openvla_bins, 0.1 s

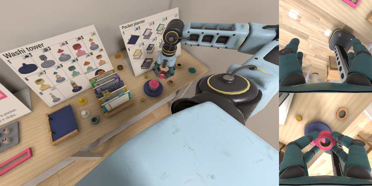R 126 -106 573, 1 51 86, 93 30 -19, 28, tips 19 -22 130, 19 22 130, -19 22 130, -19 -22 130. L -470 314 169, 0 53 85, 50 -74 46, 112, tips 19 66 131, 19 -66 131, -19 -66 131, -19 66 131. Base. Head -40 59. Camera 556, 0 -52 -85

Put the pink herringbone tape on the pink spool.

124 132 132 128 126 124 30 128 128 128 128 128 128 128 128 128 128 128 128 128 128 128 128 128 128 255 128 128 128 128 128 128 128 128 128 128 128 128 128 128 128 128 128
